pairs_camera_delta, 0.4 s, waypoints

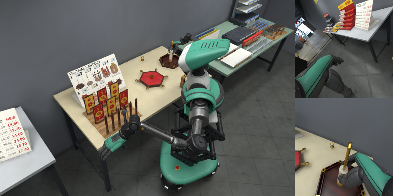R 232 -439 2209, -35 87 35, -77 -48 43, 22, tips 15 29 124, 24 64 125, 6 66 125, -10 43 56, -22 42 51. L -169 265 1149, -4 72 70, 93 -22 28, 96, tips 15 12 123, 21 -106 124, 4 -106 125, -13 -107 122, -28 -104 102. Base. Camera 1323, 3 -72 -69

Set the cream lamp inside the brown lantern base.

R: position x=+1 y=+3 z=+3 rotation rx=-0.3 ry=+0.2 rz=-0.3 grip=+7 thumb thumb_x=+0 thumb_y=-4 thumb_z=+0 index index_x=+0 index_y=+4 index_z=+0 middle middle_x=+0 middle_y=+3 middle_z=+0 ring ring_x=+0 ring_y=+0 ring_z=+0 little little_x=+0 little_y=+0 little_z=+0 | L: position x=+0 y=-1 z=+1 rotation rx=-0.1 ry=+0.0 rz=+0.0
